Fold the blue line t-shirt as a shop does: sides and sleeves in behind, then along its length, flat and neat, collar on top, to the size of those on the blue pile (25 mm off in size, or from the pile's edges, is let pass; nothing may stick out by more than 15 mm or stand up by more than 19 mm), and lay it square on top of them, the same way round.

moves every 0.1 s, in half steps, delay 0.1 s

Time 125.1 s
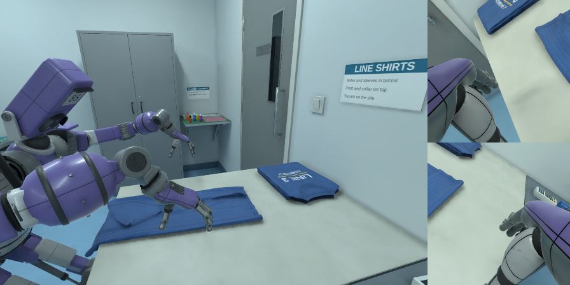C518 R477595361498600509599501516096t515488623i521606624m504606626r487607621e396557305 L455600497492600498404491473096t515512623i521394624m504394625r488393621e372572526

R490504577537496507500e508504506
R485498592546496509500e510506508
R482492603553498514500e513512509
R479486608558500519500e515516513
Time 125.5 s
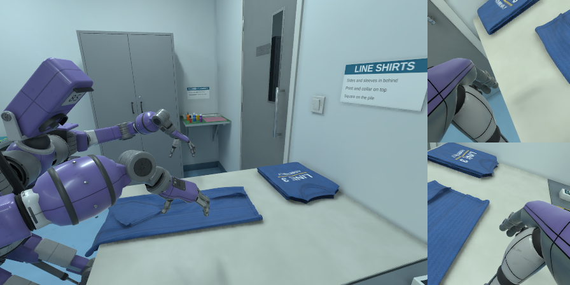C518 R474595379491593535598502519096t515488623i521606624m504606626r487607621e398558306 L455600497492600498404491473096t515512623i521394624m504394625r488393621e372572526

R478474610565502523500e515514511
R477462615573506529500e518518516
R480450610579510536500e518524516
R484442603582514542500e521528520
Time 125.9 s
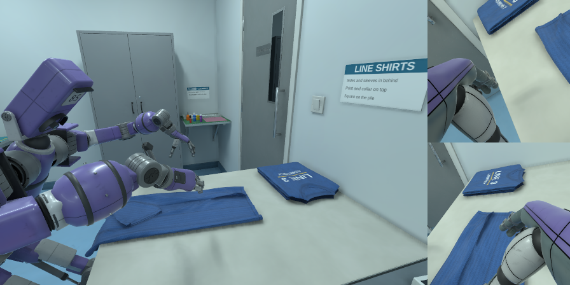C518 R468586407477557579597514519096t515488623i521606624m504606626r487607621e403562310 L455600497492600498404491473096t515512623i521394624m504394625r488393621e372572526

R495434588586518549500e519534518
R507432570588522557500e520534522
R524436550588528565500e518536522
R543448531588534575500e518538524
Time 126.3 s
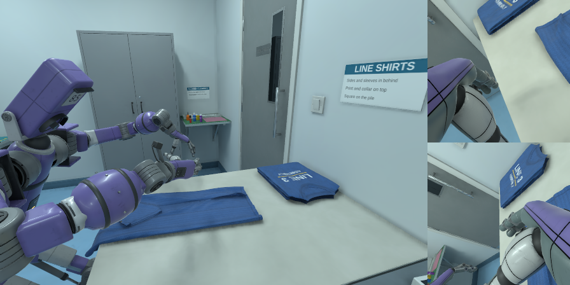C518 R469571422479498598591536520096t515488623i521606624m504606626r487607621e406567313 L455599497492600498404491473096t515512623i521394624m504394625r488393621e372572526

R560474510586538582500
R572502491583542587500e514544525
R576524475583544595500
R576522467589542602500
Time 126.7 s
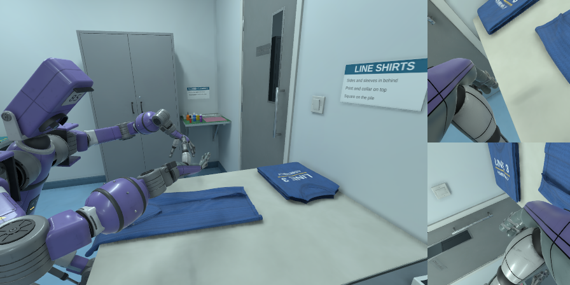C518 R486566421535439571559573535096t515488623i521606624m504606626r487607621e410578320 L455600497492600498404491473096t515512623i521394624m504394625r488393621e372572526

R564484466587534588500e516500525
R548452470586524574500e517474520
R535440475586518564500e514468517
R528444479587516559500e515466521
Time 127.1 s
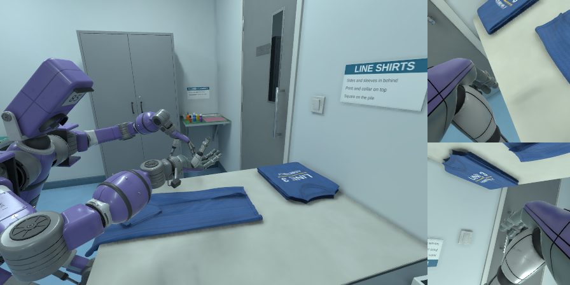C518 R499559413580444520527564572096t515488623i521606624m504606626r487607621e414576325 L455600497492600498404491473096t515512623i521394624m504394625r488393621e372572526

R520448483588514559500e513468519
R512456489588512555500e511472518
R505458495587510553500e511468520
R501466498587510553500e508468517
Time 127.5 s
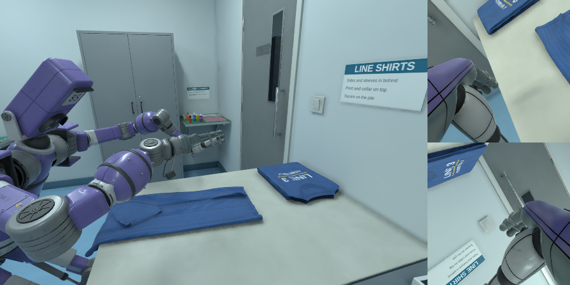C518 R503551409597480486517516597096t515488623i521606624m504606626r487607621e416569329 L455600497492600498404491473096t515512623i521394624m504394625r488393621e372572526

R498472500587510553500e509470518
R497478503585510553500e506472515
R495486505583508552500e506474515
R494486508580508550500e502476510
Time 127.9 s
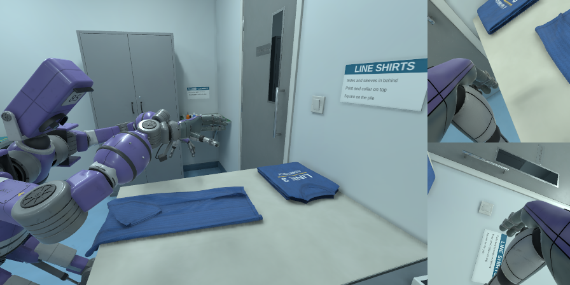C518 R502548409595524481526470592096t515488623i521606624m504606626r487607621e417565332 L455600497492600498404491473096t515512623i521394624m504394625r488393621e372572526

R492494508574510550500e502482510
R492512502571518555500e502486510
R496556491561526563500e505500511
R496598476546534571500e507516513
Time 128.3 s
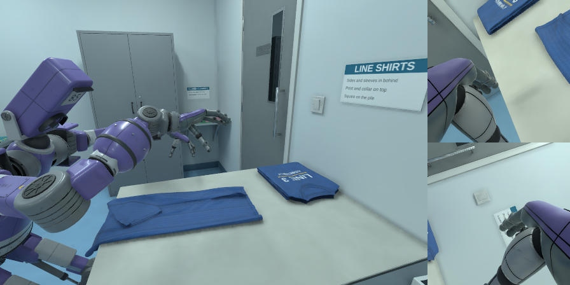C518 R500553410571570497558443558096t515488623i521606624m504606626r487607621e418560335 L455600497492600498404491473096t515512623i521394624m504394625r488393621e372572526

R488618468530536571500e507522511
R480610468518534564500e504518507
R473598472512530557500
R470584477509526547500
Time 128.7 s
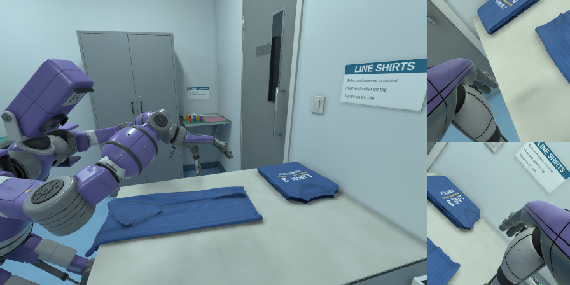C518 R495575404535594499588467534096t515488623i521606624m504606626r487607621e419564336 L455600497492600498404491473096t515512623i521394624m504394625r488393621e372572526

R471568480506524540500
R473552484504520534500
R475538490502514526500
R482528492500510518500
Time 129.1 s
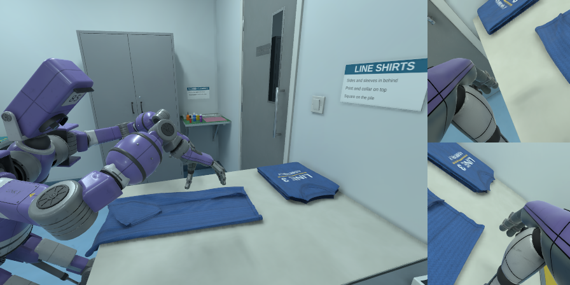C518 R487590400505600500598495517096t515488623i521606624m504606626r487607621e420568337 L455600497492600498404491473096t515512623i521394624m504394625r488393621e372572526

R489516497501506512500
hold
hold
hold
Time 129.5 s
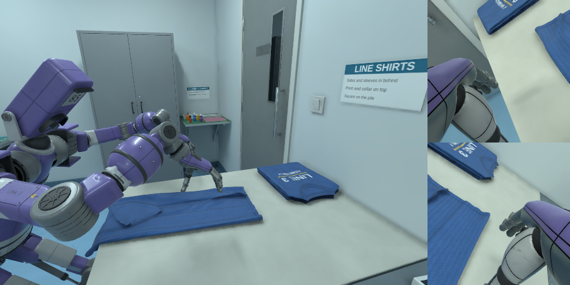C518 R486592399500600500599500514096t515488623i521606624m504606626r487607621e420569337 L455600497492600498404491473096t515512623i521394624m504394625r488393621e372572526

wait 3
B502500500
B504500500
B506500501
B508500501
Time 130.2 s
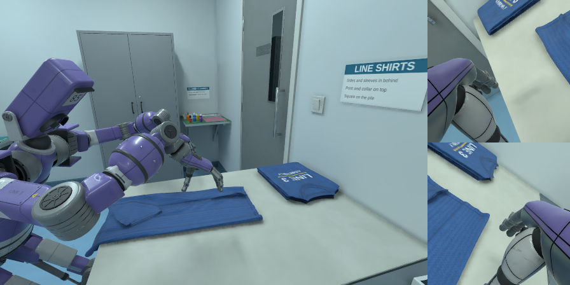C518 R487592400500600500599500514096t515488623i521606624m504606626r487607621e421569338 L456600497492600498404491473096t515512623i521394624m504394625r488393621e373572526

R500500498 B509500501
B510499500
B510499500
B510500501
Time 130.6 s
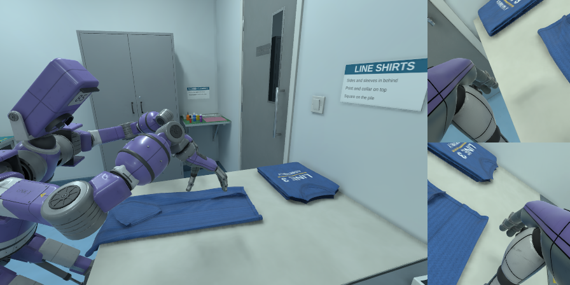C518 R491592400500600500599500514096t515488623i521606624m504606626r487607621e425569338 L461600498492600497404491473096t515512623i521394624m504394625r488393621e378572527

B510500501
B509500501
B508499500
R500500500 B506499500
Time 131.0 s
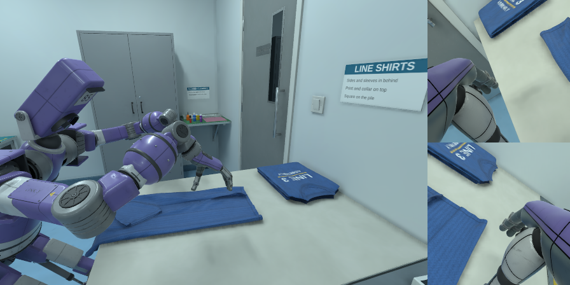C518 R495592401500600500599500515096t515488623i521606624m504606626r487607621e429569339 L464600499492600497404491472096t515512623i521394624m504394625r488393621e380572527

B505500500
hold
hold
hold
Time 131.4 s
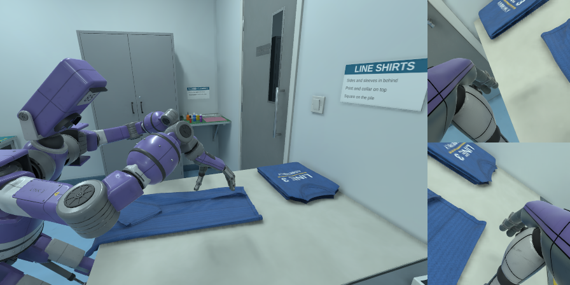C518 R497592401500600500599500515096t515488623i521606624m504606626r487607621e431569339 L466600499492600497404491472096t515512623i521394624m504394625r488393621e383572528

hold
hold
hold
hold
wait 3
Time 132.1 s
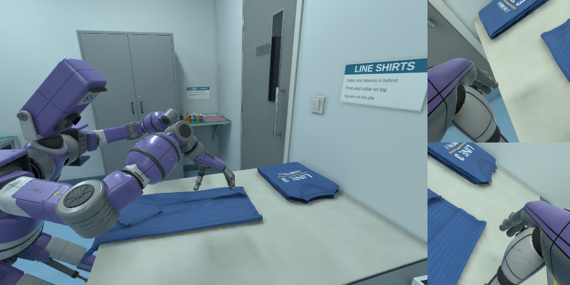C518 R496592401500600500599500515096t515488623i521606624m504606626r487607621e431569339 L465600499492600497404491472096t515512623i521394624m504394625r488393621e383572528

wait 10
Rt500504501i500498501r500499500 L501500498i500504501r500501500
R505506503t500509502i500489502m500494500r500493500 L512504491500502500500t500494501i500509501m500506500r500507500
R512514505t500514502i500483502m500488500r500488500 L522510482t500489501i500514501m500512500r500512500
R516522508t500513501r500488500 L533516473501504498500t500489501i500513500m500512500r500512500
R518524508500498500500i500490500m500489500r500488500 L538518468t500488500i500512500m500512500r500512500
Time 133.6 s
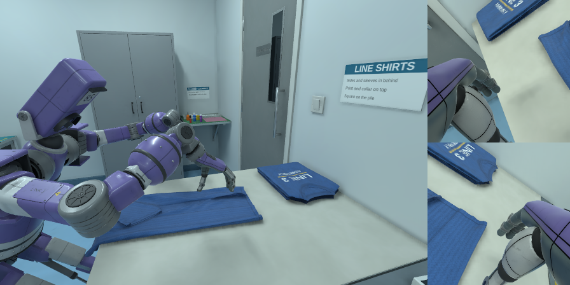C518 R498594402500600500599500515079t515499625i521591626m504596626r487596621e431570341 L470601495492600498404492474081t515502624i521408625m504404625r488404621e386573525

R521524509i500491500m500489500r500488500 L541518467500504498500t500488500i500512500m500512500r500512500
R523526511i500491500m500489500r500488500 L545518464500506498500t500488500i500512500m500512500r500512500
R524528513t499500498i500491500m500488500r500488500 L548520461501506496500t500488500i500512500m500512500r500512500
R525530510500498500500t499506499i500490499m500488499r500488500 L550520459501506496500t500489500i500505500m500512500r500512500
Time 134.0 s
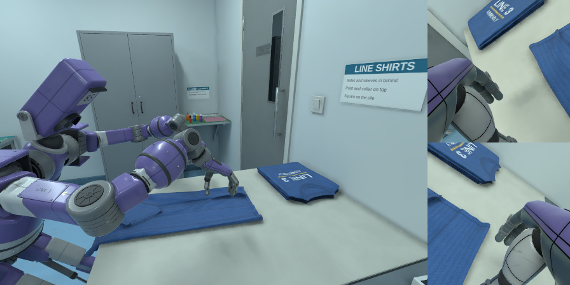C518 R502599404500600500599500516064t516504625i521582626m504585626r487583621e432571343 L478605489493600498403493477057t515490624i521421625m504416625r488417621e392575521

R526532512t500510500i500495500m500488500r500494500 L553522456501506496500t500490500i500505500m500511500r500506500
R526534512t500510500i500494500m500495500r500495500 L555524456501506496500t500497500i500504500m500505500r500505500
R526532512500498498500t500511500m500496500r500497500 L553524456501506496500t500497500m500503500r500503500
R526532512t500502499i500496499 L553522456501506496500t500501500i500501500e538500454
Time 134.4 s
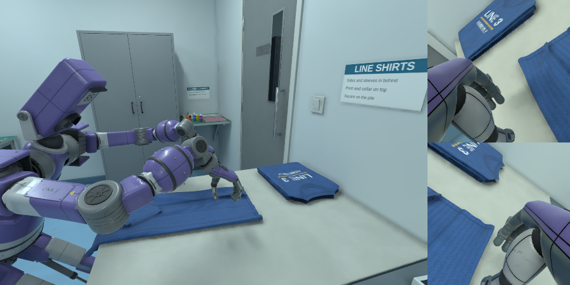C518 R508607407500600500599500517043t515515625i521573626m504573625r487574622e433574349 L490610479496600499402496482038t515481624i521428625m504427625r488426621e403577510

R526532514t501514498i500491498m500494499 L553522454501508496500t500493499i500504499m500503499
R526530512500498500500t500503500i501500500m500499500 L552522459501506496500t500498500i500499500m500501500
R524528513t500507500i500498500m500498500 L550522461499506496500t500495500i500503500m500501500
R523528511t499499501i500504501m500502501 L546520462500506498500t499501500i500498500m500499500
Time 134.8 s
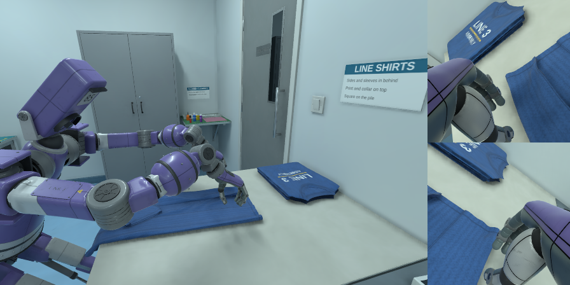C518 R513613410500600500598500518031t515523624i521568625m504570625r487572621e434576354 L500615470498600500401498486032t515477624i521430625m504429625r488428621e409577501

R521526509 L541516465501506498500i500499500
R519522510 L539516468501504496500m500499500
R516520508500498500500t500499500m500501500 L534514471501504496500
R514518505i500501500 L529512476
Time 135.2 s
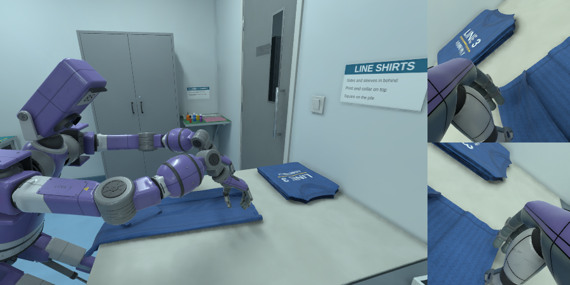C518 R518618412499600500598501519033t515523625i521571625m504571626r487572621e435578362 L510619463499600500400499490034t515478624i521429625m504428625r488428621e416578487

R507510504 L518506487
R502502501
hold
hold
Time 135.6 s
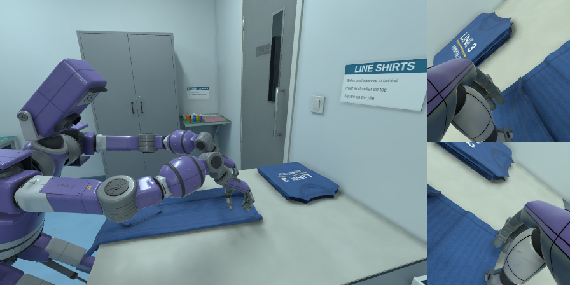C518 R519620412500600500598500519034t515522625i521572626m504572626r487572621e435578363 L512619461500600500400500491034t515478624i521429625m504428625r488428621e417577484

Lt501493500i500491500m500491500r500491500
Lt502482500i500484501m500487501r500485501
Lt502482499i500484500m500487501r500485501
Lt502483498i500486500m500487500r500486500
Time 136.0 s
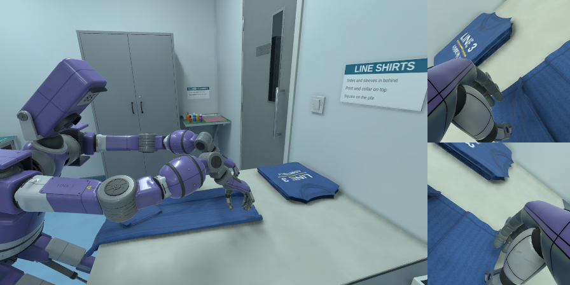C518 R519619412500600500598500519034t515522625i521572626m504572626r487572621e435578363 L512619461500600500400500491034t516465624i521415626m504417626r488415622e417577484

Lm500490499
hold
hold
Lm500499500
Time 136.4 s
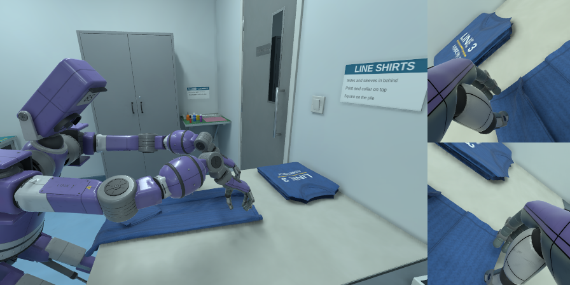C518 R519619412500600500598500519034t515522625i521572626m504572626r487572621e435578363 L512620461500600500400500491033t518455622i521407626m504407625r488407622e417577484

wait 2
Rt502515500i500513500m500511500r500513501
Rt502519499i500516501m500512501r500515501
Rt502520498i500516500m500512500r500515501
Rt501513498i500512500m500512500r500512499
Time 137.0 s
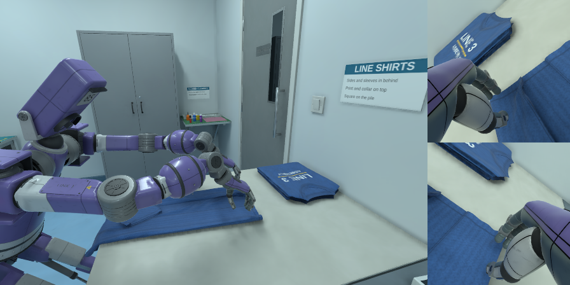C518 R519619412500600500598500519032t516536624i521584626m504582626r487584623e435578363 L512620461500600500400500491033t518455622i521407626m504407625r488407622e417577484

Ri500507499m500510499
hold
hold
hold
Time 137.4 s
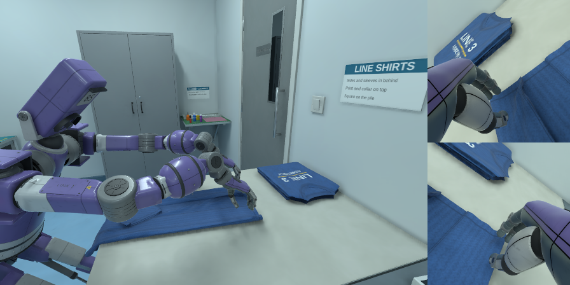C518 R519619412500600500598500519033t517545623i521593625m504593625r487594622e435578363 L512619461500600500400500491033t518455622i521407626m504407625r488407622e417577484

Rm500501500
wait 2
R507510504500500498500 L507510502500502498500
R515518509501498496500 L515518504
R520526514501498496500 L520526505501502496500
R522528513501498496500 L522526505501502494500
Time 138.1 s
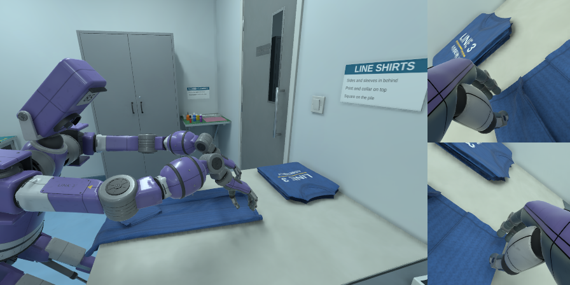C518 R520621413501600500598499520033t517545623i521593625m504593625r487594622e434579365 L514622461501600500400501492033t518455622i521407626m504407625r488407622e417578482

R520530514501496494500 L520530505501504494500
R517530512502496493500 L520530507501504494500
R516528508501498494500 L517528504501502494500
R514526505501498496500 L513526503
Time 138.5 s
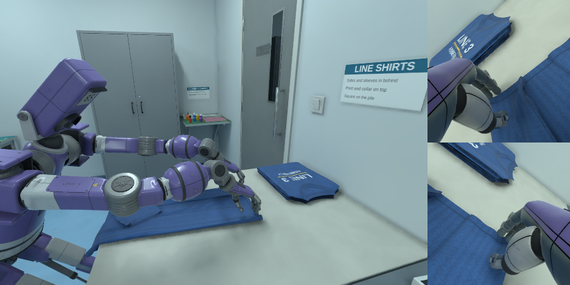C518 R525628416505600501597495522033t517545623i521593625m504593625r487594622e434581374 L519628463505600500400505494033t518455622i521407626m504407625r488407622e418581477

R511522503 L509522502
R508520500 L509520502500502498500
R507516502 L506518501
R504514501 L504516501
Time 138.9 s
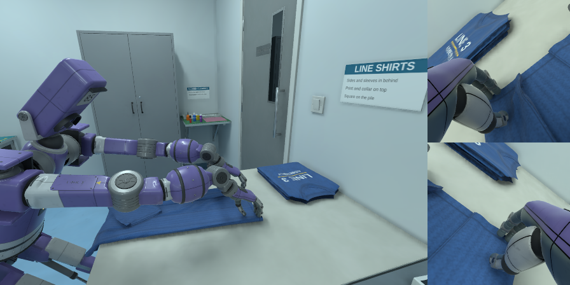C518 R527632417506600502597493523033t517545623i521593625m504593625r487594622e433581378 L520632463507600500400507495033t518455622i521407626m504407625r488407622e419581473

R502512501 L502510500
R501514498 L502510500
hold
hold
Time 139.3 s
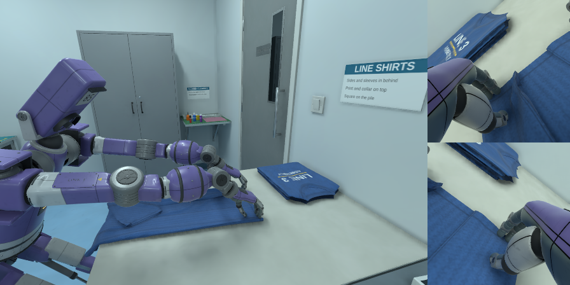C518 R528634417507600502597493523032t517546622i521593625m504593625r487594622e432580383 L521634463508600500400508495032t517454622i521407626m504407625r488407622e419581470

hold
Li500504500m500504500r500503500
Li500516500m500513500r499516500
hold
Li500515500m500512501r500514500
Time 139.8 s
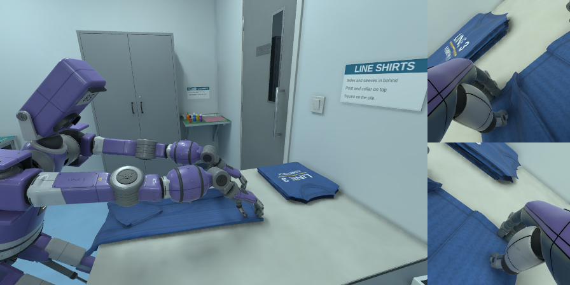C518 R528634417507600502597492523032t517546622i521593625m504593625r487594622e432580383 L521634463508600500400508495022t517454622i521418626m504416625r487419622e420581470

Li500509499m500511500r500508500
hold
Li500504500
hold
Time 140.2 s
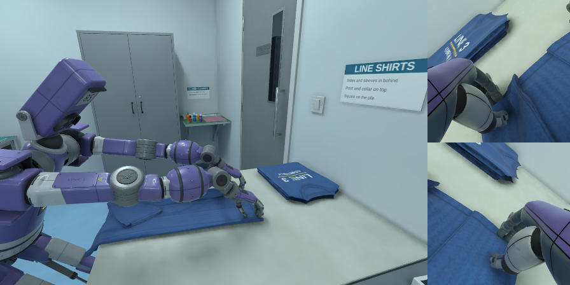C518 R528634417507600502597492523032t517546622i521593625m504593625r487594622e432580383 L521634463508600500400508495014t517455622i521426626m504425625r487427622e420581470

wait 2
Li500507500m500507500r500507500
Li501508501m500509501r499511499
Lm500509500r500511499
Li500510499m500510499r500511498
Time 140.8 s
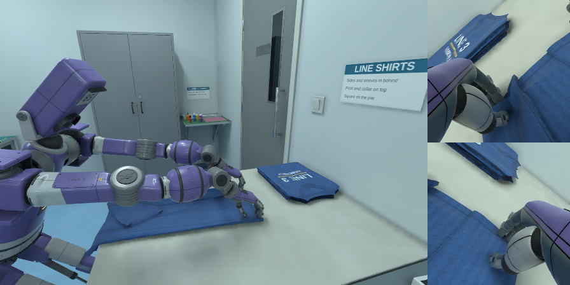C518 R528634417507600502597492523032t517546622i521593625m504593625r487594622e432580383 L521634463508600500400508495010t518455622i522430627m504430626r487434622e420581470

Li500512498m500511498r501511498
Li499512498m500511498r501510498
Li499511498m500511498r501508498
Li499512497m501511497
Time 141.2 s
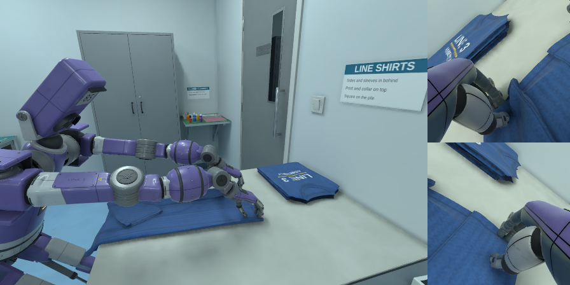C518 R528634417507600502597492523032t517546622i521593625m504593625r487594622e432580383 L521634463508600500400508495004t518458623i522437626m504439625r487447620e420581470

Li499512496
Lm501507497
Lm500506497
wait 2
Ri500489500m500488500r500488500
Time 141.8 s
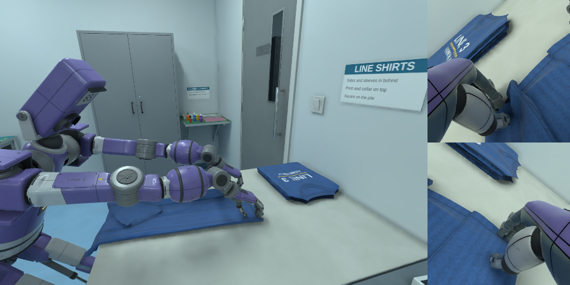C518 R528634417507600502597492523032t517546622i521593625m504593625r487594622e432580383 L521633463508600500400508495002t518460624i521441626m504444624r488450618e420581470

Ri500484500m500487500r500485500
Ri500484500m500487500r500485500
Ri500488500m500488500r500488500
Rm500490500
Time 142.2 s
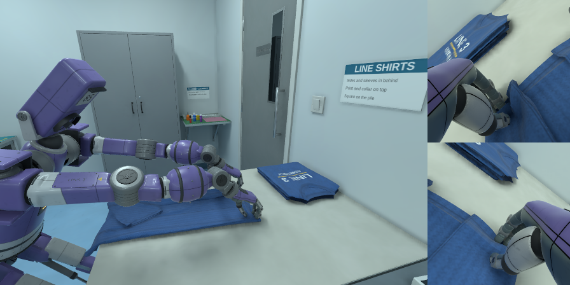C518 R528633417507600502597492523018t517546623i521577625m504580625r487577622e432580383 L521633463508600500400508495002t518460624i521441626m504445624r488450618e420581469

hold
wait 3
Ri500497500m500497500r500498500
Ri501493501m500492502r499493502
Ri501493501m500491500r499490500
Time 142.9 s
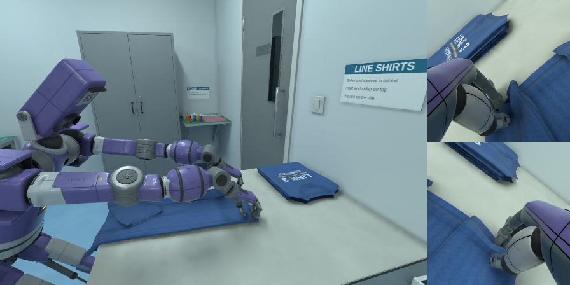C518 R528633417508600502597492523013t517545623i521573625m504574626r487573622e432580383 L521633463508600500400508495002t518460624i521441626m504445624r488450618e420581469

Ri501492500m500490499r500489499
Ri500490499m500488498r501487497
Ri500489499m500489498r501488497
Ri499489498m501489497r501489497
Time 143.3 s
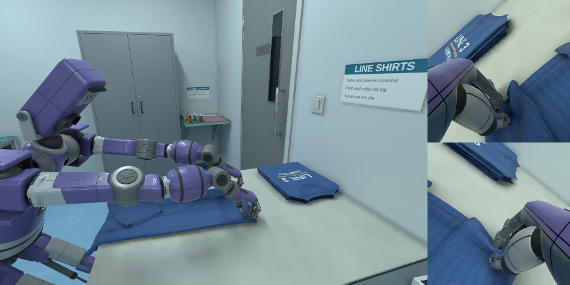C518 R528633417508600502597492523007t518544623i522567626m504566626r487561622e432580383 L521633463508600500400508495002t518460624i521441626m504445624r488450618e420581470

Ri499488497m501488496
Ri499487496m501489496
R498516499
hold
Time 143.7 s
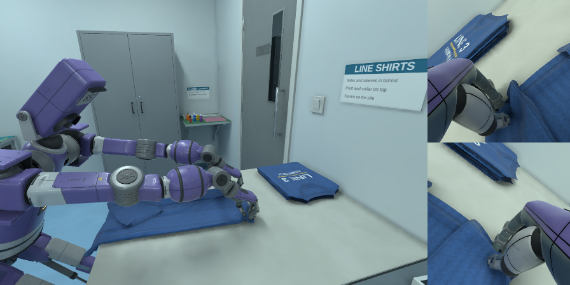C518 R528633417508600502597492523002t519541624i521560626m504557625r488550619e432580383 L521633463508600500400508495002t518460624i521441626m504445624r488450618e420581469

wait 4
Rt497505498i499494498m500499500r500502503 Lt498495498i500505498m500500501r500498503
Rt499519492i499487495m500496498 Lt500482492i500513495m501504498
Rt501531484i499479491m500492496 Lt502470484i499520491m501508496
Rt502534481i499477490m501490495 Lt503467482i499522490m501509495
Rm501490495
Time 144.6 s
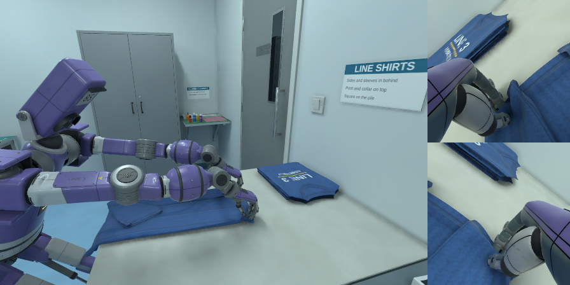C518 R528633417508600502597492523001t519542624i522560626m504557625r488552622e432579384 L521634463508600500400508495001t518459623i521441626m504444624r488448621e420581469

hold
R499514496
R499508496500502500500 L499506502500498500500
R499504496500502498500 L499500502501498498500m500509496
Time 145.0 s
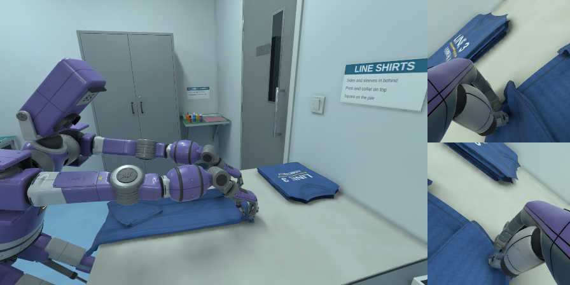C518 R528633417508600502597492523001t518543623i521560626m504557625r488552622e432581381 L521634463508600500400508495000t517458623i516441625m504444624r488448621e419582471

R497496497499500496500 L499494502501500498500
R495488497501500496500 L496486501501500496500
R495482497501500496500e503500460 L494480501501500494500
R494478499502500493500e504496458 L494476499501500494500m501509496
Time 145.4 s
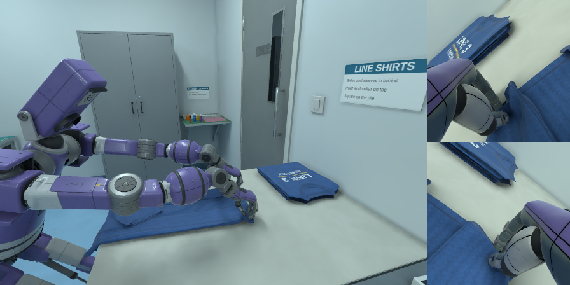C518 R528632417510599502597489523001t518543623i520560626m504557625r488552622e433583375 L521632463510599501401510495000t517457623i516441625m504444624r488448621e418583476

R492472500502500493500 L492472500500500492500
R491470496502500493500 L491470498500500492500e489492540
R489466498502500491500 L490468500500500490500
R487464499503500489500 L489464498500500490500
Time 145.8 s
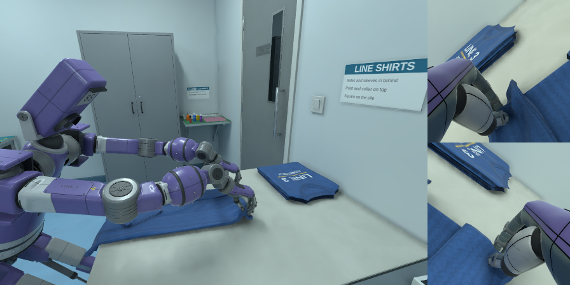C518 R526625417516599504596483522001t518543623i520560626m504557625r488552622e434582364 L519625463517599501402517495000t517457623i516441625m504445624r488448621e415582486

R485462497503500487500 L485462499499500488500
R483458496503500487500 L483458498501500485500
R481456497503500487500 L481456498501500485500
R481456497503500487500 L479456497501500485500
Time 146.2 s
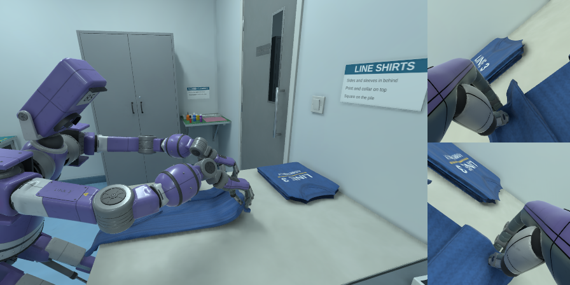C518 R523616416526596506594474522001t518543623i520560626m504557625r488552622e433581354 L517617463527596502404527495000t517457623i516441625m504444624r488448621e412582495

R481460497503500487500 L479458497501500487500
R481462497503500487500 L481462497501500487500
R481464498503500487500 L483464498501500487500
R481466497503500487500 L481468498501500487500
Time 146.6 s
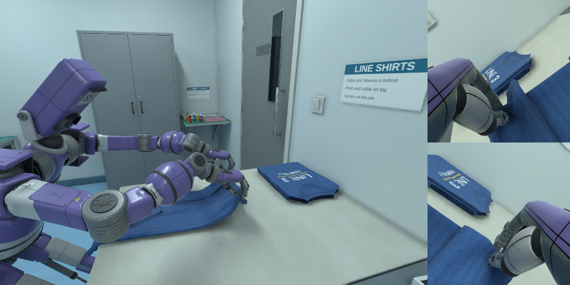C518 R519608416535593508591464521000t518543623i520560626m504558625r488552622e432581348 L513608462536593502407536495000t517457623i516441625m504444624r488448621e408582501

R483470496503500487500 L481470498499500488500e485494524
R483472498503500489500 L483472498499500488500
R485476497502500491500e495494481 L485474497502500489500
R485478499502500491500e496494483 L485478497502500491500
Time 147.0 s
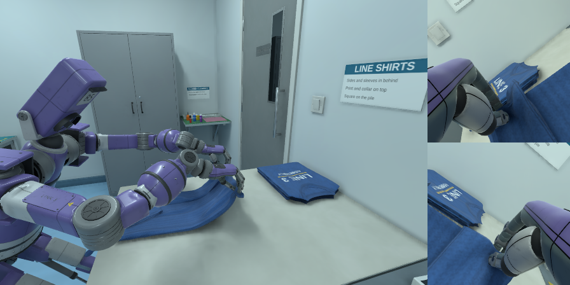C518 R516602415543590510587456520000t518544623i520560626m504558625r488552622e431581344 L510602462544590502410544495000t517457623i516441625m504444624r488448621e406581504

R487480497502500491500 L487480499500500492500
R489486498502500493500 L489484498500500492500
R496492499
hold
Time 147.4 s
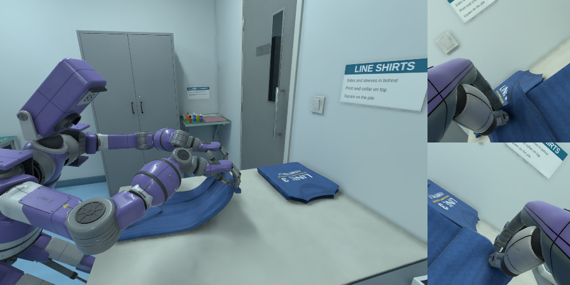C518 R513597415549587511584450520000t518544623i520560626m504558625r488552622e430581340 L507597461550586503414550496000t517457623i516441625m504444624r488448621e404582507

R500500500
hold
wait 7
B497500500
B489500500
